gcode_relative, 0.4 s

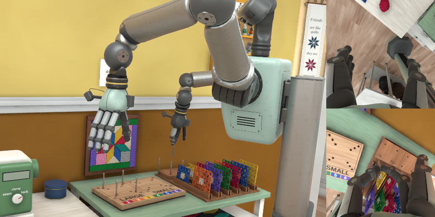R 505 -413 202, 18 -9 -98, 2 -100 10, 1, tips 0 -11 145, 23 88 141, 0 8 146, -23 84 143. L 341 444 383, 0 0 -100, 0 -100 0, 126, tips 0 76 145, 23 -74 147, 0 -74 147, -23 -74 147. Base. Camera -208 1371 635, 40 -91 -14, -91 -41 8

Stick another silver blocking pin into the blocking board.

T1 G91 G1 X1.8 Y98.2 Z-13.6 A0.1 B-0.2 C6.5 S0.0
T1 M100 (ring) 0.0 -3.5 1.9
T2 G91 G1 X-0.3 Y0.3 Z0.0
